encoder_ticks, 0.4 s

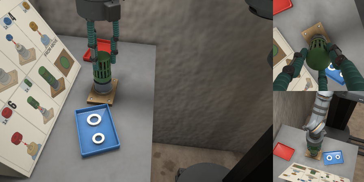R joints 30 -23 39 108 -9 38 -121, 559 -119 135, 0 0 -100, -97 -24 0, 51. Torso joints 851. Base. Camera 438 352 485, 2 -71 -70, -99 -9 7
2384,1787,2495,3278,1942,2476,677,51,851,0,0,2048

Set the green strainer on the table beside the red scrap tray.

2427,1727,2500,3255,1935,2500,250,40,851,0,0,2048
